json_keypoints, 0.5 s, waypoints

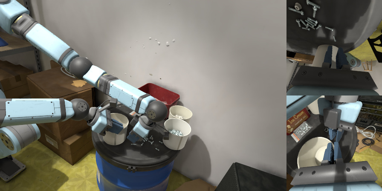R 652 343 596, 58 58 -57, 71 -71 0, 5. L 702 382 551, -44 -10 -89, 23 -97 0, 15. Camera 981 -98 1081, -40 76 -51, 85 52 10
{"right": {"points": [582.3, 273.1, 665.0, 643.1, 351.5, 596.4, 660.9, 333.8, 596.5]}, "left": {"points": [755.1, 394.6, 657.6, 705.9, 365.2, 550.8, 697.9, 399.3, 550.8]}}

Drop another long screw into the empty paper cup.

{"right": {"points": [582.3, 273.0, 664.9, 642.7, 351.9, 596.4, 661.3, 333.3, 596.5]}, "left": {"points": [757.2, 401.3, 643.4, 702.9, 364.1, 541.5, 691.5, 397.2, 541.6]}}
